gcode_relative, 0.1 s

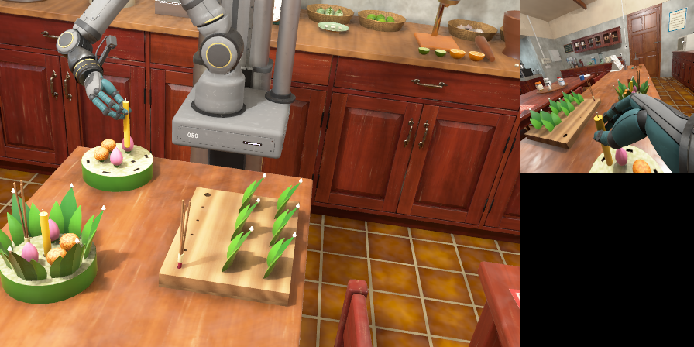R 367 -157 168, 8 83 -55, 100 -6 6, 9, tips 13 27 105, 18 49 105, 4 48 105. Camera 1451 230 678, -87 -6 -49, -12 99 9

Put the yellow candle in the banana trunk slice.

G91 G1 X-1.7 Y-4.5 Z-8.0 A0.0 B0.0 C0.0 S0.0
